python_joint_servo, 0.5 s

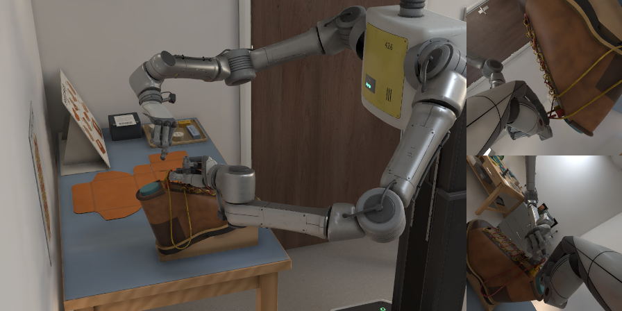R joints 60 34 -37 73 105 -72 -75, 734 -65 270, 20 34 -92, -30 91 27, 0, tips 23 49 89, 18 53 135, 7 47 82, -10 43 75. L joints 36 31 -43 79 -54 28 4, 722 11 249, 88 -48 -6, 48 87 14, 0, tips 19 -45 123, 19 -58 124, 7 -48 70, -11 -46 62. Torso joints 832. Base. Camera 941 1406 935, -24 -88 -41, -96 27 -2
right.servo_j([1.051, 0.594, -0.652, 1.280, 1.830, -1.265, -1.313])
right.gripper.move(0.000)
right.move_thumb(0.023, 0.049, 0.089)
right.move_index(0.018, 0.053, 0.135)
right.move_middle(0.007, 0.047, 0.082)
right.move_ring(-0.010, 0.043, 0.075)
left.servo_j([0.623, 0.549, -0.744, 1.379, -0.941, 0.490, 0.067])
left.gripper.move(0.000)
left.move_thumb(0.019, -0.045, 0.123)
left.move_index(0.019, -0.058, 0.124)
left.move_middle(0.007, -0.048, 0.070)
left.move_ring(-0.011, -0.046, 0.062)
torso.move(0.832)
base.move(0.000, 0.000, 0.000)

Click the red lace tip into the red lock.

right.servo_j([1.041, 0.616, -0.728, 1.461, 1.682, -1.103, -1.032])
right.move_thumb(0.023, 0.048, 0.087)
right.move_index(0.019, 0.053, 0.134)
right.move_middle(0.007, 0.047, 0.080)
right.move_ring(-0.011, 0.043, 0.072)
left.servo_j([0.630, 0.548, -0.759, 1.361, -0.937, 0.486, 0.094])
left.move_thumb(0.021, -0.049, 0.120)
left.move_index(0.020, -0.054, 0.122)
left.move_ring(-0.011, -0.046, 0.061)
